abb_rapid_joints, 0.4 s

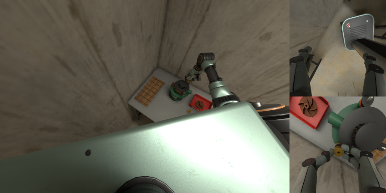R joints 17 36 74 34 -94 -89, 484 -490 196, 0 0 -100, 17 99 0, 15, tips 0 -16 145, 12 16 146, -12 16 146. L joints -58 10 116 6 -58 80, 69 275 53, 0 0 -100, -27 -96 0, 126, tips 0 75 146, 12 -74 147, -12 -74 147. Torso joints 907. Base. Camera 110 -15 867, 42 -10 -90, -23 -97 0
T_ROB_R: MoveAbsJ [16.6,35.5,74.5,34.0,-93.6,-89.4], vmax, fine, tool0;
T_ROB_R: g_MoveTo 15.1;
T_ROB_R: Set_thumb [0.0,-16.0,144.9];
T_ROB_R: Set_index [11.5,16.1,146.2];
T_ROB_R: Set_middle [-11.5,16.2,146.3];
T_ROB_L: MoveAbsJ [-57.7,10.1,115.5,6.3,-57.6,79.6], vmax, fine, tool0;
T_ROB_L: g_MoveTo 126.1;
T_ROB_L: Set_thumb [0.0,75.0,145.5];
T_ROB_L: Set_index [11.5,-73.6,146.7];
T_ROB_L: Set_middle [-11.5,-73.9,146.8];
Set_torso [906.5];
Set_base [0.0,0.0,0.0];

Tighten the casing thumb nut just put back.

T_ROB_R: MoveAbsJ [16.6,35.2,74.8,33.3,-94.2,-35.1], vmax, fine, tool0;
T_ROB_R: g_MoveTo 0.6;
T_ROB_R: Set_thumb [0.0,-0.1,137.9];
T_ROB_R: Set_index [11.5,3.2,141.2];
T_ROB_R: Set_middle [-11.5,2.2,141.4];
T_ROB_L: Set_thumb [0.0,75.2,145.4];
T_ROB_L: Set_index [11.5,-74.1,146.5];
T_ROB_L: Set_middle [-11.5,-74.0,146.7];
Set_base [-0.1,-0.1,0.0];
